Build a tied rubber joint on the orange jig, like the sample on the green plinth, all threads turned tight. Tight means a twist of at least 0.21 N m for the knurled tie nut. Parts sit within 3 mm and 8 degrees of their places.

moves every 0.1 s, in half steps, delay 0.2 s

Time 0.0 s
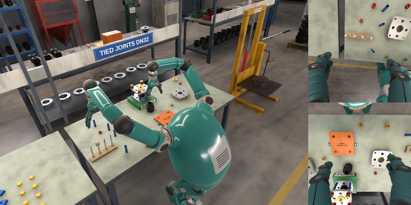C535 R494704568500600500428499431126t500425646i512574647m488574647e553664609 L412694492501600500573500569126t500575645i512426647m488426647e459662442

hold
R500502500 L500502500
Re501494502 Le498492497
R498502501e504486503 L498502501e498484492
R498502501e505478502 Le499476489
Re506474503 L500506500e498472488
Re507470501 Le499466487
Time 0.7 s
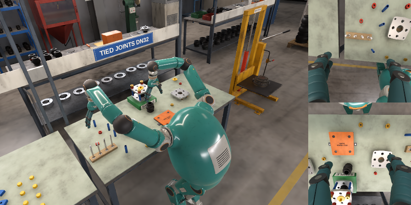C535 R493704568499600500428499431126t500425646i512574647m488574647e553663610 L412694492500600500573500569126t500575645i512426647m488426647e459661441

R500502500e509470500 L500502500e500464488
R502502499e508470498 Le500466491
Re509474495 L500500500e501470493
R500500500e506478494 L500498500e502476495
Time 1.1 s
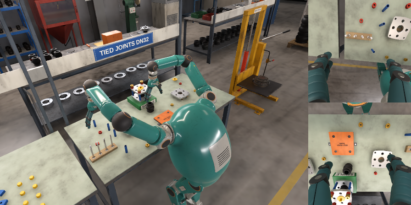C535 R493704568499600500428499431126t500425646i512574647m488574647e555656610 L412694492501600499573500569126t500575645i512426647m488426647e460654438

R500498500e504486495 L500498500e503484496
R500498500 Le501492497
hold
hold
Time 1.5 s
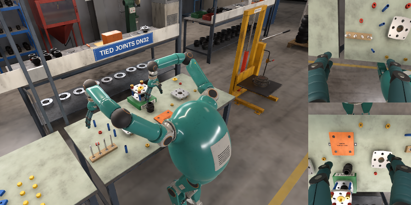C535 R494704568500600500428499431126t500425646i512574647m488574647e556651608 L412694492501600499573500569126t500575645i512426647m488426647e460648437

hold
hold
hold
L501500497
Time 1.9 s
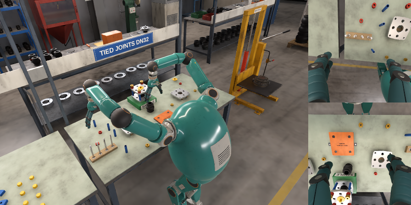C535 R493704568500600500428499431126t500425646i512574647m488574647e556651608 L412694492501600499573500569126t500575645i512426647m488426647e460648437

L499500494500496500500
L497500490502492499500
L494502485503490501500
L494504481503486501500
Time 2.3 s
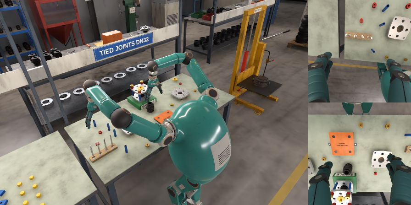C535 R494704568500600500428499431126t500425646i512574647m488574647e556651608 L412694492501600499572500569126t500575645i512426647m488426647e460648436

L494506476503482501500
L492508473503480501500
L491510471504478500500e499520473
L491514471503476498500e496524472
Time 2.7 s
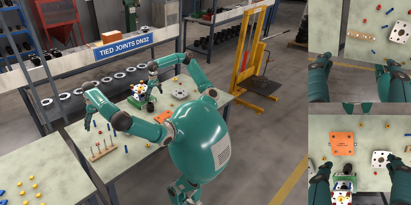C535 R494704568500600500428499431126t500425646i512574647m488574647e557651608 L411695488500600502564499576126t500575645i512426647m488426647e460650433

L491520471505474497500e494526473
L489522472505472497500e495526471
L492528477504472495500e492530473
L494530481504472495500e489532476
